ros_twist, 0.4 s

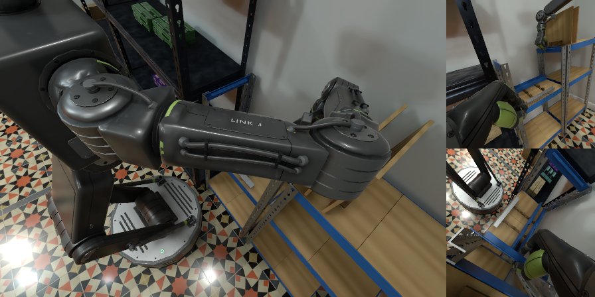R 484 -381 294, -4 -49 -87, 7 87 -49, 1, tips 17 34 124, 16 54 126, 7 45 62, -10 43 56, -22 41 51. L 194 61 224, 12 -57 -81, -89 30 -34, 0, tips 14 -42 123, 22 -51 126, 4 -49 125, -12 -51 122, -28 -53 110. Base. Camera 20 -465 828, 41 39 -83, 75 -66 5

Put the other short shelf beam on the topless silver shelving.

right_twist: {linear: {x: -0.004, y: -0.024, z: -0.002}, angular: {x: -0.02, y: -0.01, z: 0.02}}
right_gripper: {position: 0.000}
right_thumb: {thumb_x: 0.000, thumb_y: 0.000, thumb_z: 0.000}
right_index: {index_x: 0.000, index_y: 0.000, index_z: 0.000}
right_middle: {middle_x: 0.000, middle_y: 0.000, middle_z: 0.000}
right_ring: {ring_x: 0.000, ring_y: 0.000, ring_z: 0.000}
right_little: {little_x: 0.000, little_y: 0.000, little_z: 0.000}
left_twist: {linear: {x: 0.000, y: 0.000, z: 0.000}, angular: {x: 0.00, y: 0.00, z: 0.00}}
left_gripper: {position: 0.000}
left_thumb: {thumb_x: 0.000, thumb_y: 0.000, thumb_z: 0.000}
left_index: {index_x: 0.000, index_y: 0.000, index_z: 0.000}
left_middle: {middle_x: 0.000, middle_y: 0.000, middle_z: 0.000}
left_ring: {ring_x: 0.000, ring_y: 0.000, ring_z: 0.000}
left_little: {little_x: 0.000, little_y: 0.000, little_z: 0.000}
cmd_vel: {linear: {x: 0.000, y: 0.000}, angular: {z: 0.000}}
